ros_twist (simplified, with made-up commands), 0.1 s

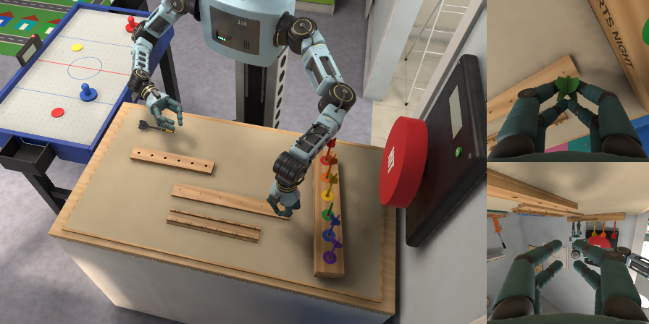R 452 -51 121, 33 92 -19, -94 34 0, 15, tips 18 -16 131, 19 16 131, -19 16 131, -19 -16 131. L 559 414 76, 0 0 -100, 25 97 0, 0, tips 18 8 129, 19 -8 130, -19 -5 130, -19 4 129. Base. Camera 1136 592 1142, -51 -28 -81, -48 88 0

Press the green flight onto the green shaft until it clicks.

right_twist: {linear: {x: 0.000, y: 0.000, z: 0.000}, angular: {x: 0.00, y: 0.00, z: 0.00}}
right_gripper: {position: 0.015}
right_thumb: {thumb_x: 0.000, thumb_y: 0.000, thumb_z: 0.000}
right_index: {index_x: 0.000, index_y: 0.000, index_z: 0.000}
right_middle: {middle_x: 0.000, middle_y: 0.000, middle_z: 0.000}
right_ring: {ring_x: 0.000, ring_y: 0.000, ring_z: 0.000}
left_twist: {linear: {x: 0.006, y: 0.093, z: 0.065}, angular: {x: -0.01, y: 0.00, z: 1.95}}
left_gripper: {position: 0.000}
left_thumb: {thumb_x: 0.000, thumb_y: 0.000, thumb_z: 0.000}
left_index: {index_x: 0.000, index_y: 0.000, index_z: 0.000}
left_middle: {middle_x: 0.000, middle_y: 0.000, middle_z: 0.000}
left_ring: {ring_x: 0.000, ring_y: 0.000, ring_z: 0.000}
cmd_vel: {linear: {x: 0.000, y: 0.000}, angular: {z: 0.00}}
